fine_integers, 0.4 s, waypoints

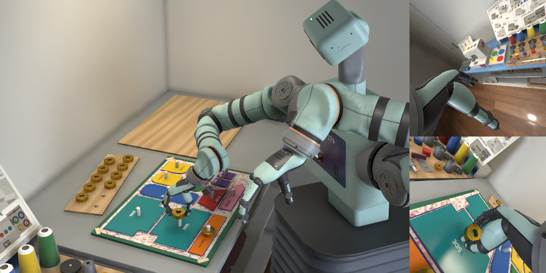R 435 -204 61, 0 0 -100, 87 -49 0, 34, tips 13 15 104, 20 62 105, 6 62 105. L 410 291 393, -1 0 -100, -98 -18 0, 81, tips 13 10 103, 18 -89 104, 3 -90 105. Base. Camera 744 933 885, -29 -85 -44, -95 32 0
43478,-20351,6076,27125,15843,49,3381,1262,1527,10418,1991,6172,10518,552,6164,10487,41036,29141,39334,24108,-20136,-105,8060,1269,1036,10330,1783,-8905,10425,340,-8954,10525,0,0,0

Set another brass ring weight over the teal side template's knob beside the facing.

43300,-20544,4592,27129,15841,42,1932,1358,2512,10258,1921,5680,10432,547,5675,10374,41019,29172,39330,24100,-20130,-92,8060,1268,1036,10330,1784,-8905,10425,340,-8954,10524,-4,-10,3
